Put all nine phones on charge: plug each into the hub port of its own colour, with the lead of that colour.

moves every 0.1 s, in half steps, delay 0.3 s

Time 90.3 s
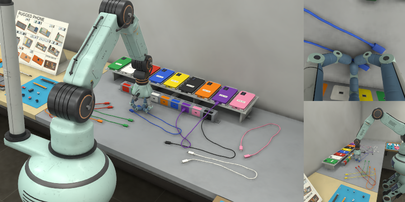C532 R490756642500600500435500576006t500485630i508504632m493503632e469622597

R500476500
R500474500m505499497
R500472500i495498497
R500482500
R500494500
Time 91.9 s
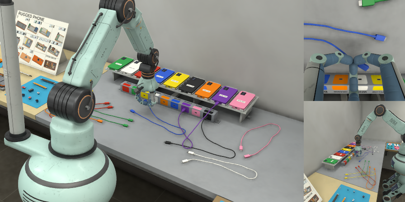C532 R496745637499600500453500588003t500488631i507503632m492502632e470615590

R555508471496564501500
R554514482494562500500
R548522502496560498500
R538526517497556497500
R526522519499542499500
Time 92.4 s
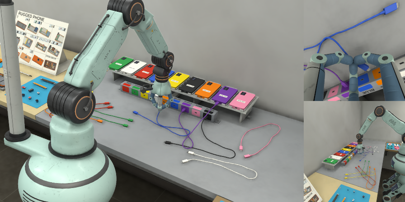C532 R513745627497600498517503598003t500488631i507503632m492502632e478615586

R514514515500526500500
R504506507500512500500
hold
R500500500
hold
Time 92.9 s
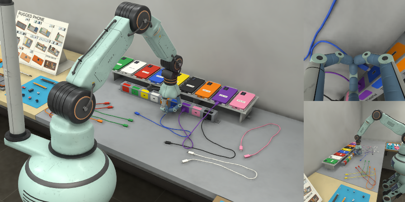C532 R520751631497600497554505584003t500488631i507503632m492502632e484623588

hold
hold
R504498507499500499500
R508496514499502499500
R507500513499502499500
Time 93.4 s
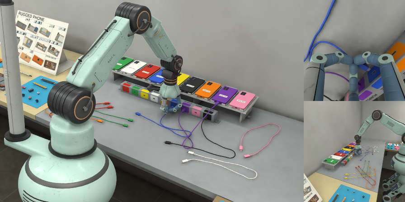C532 R520751631497600497554505584003t500488631i507503632m492502632e484624589

R505502506
R504504504
R504502504m506499497
R504500504
R505496506
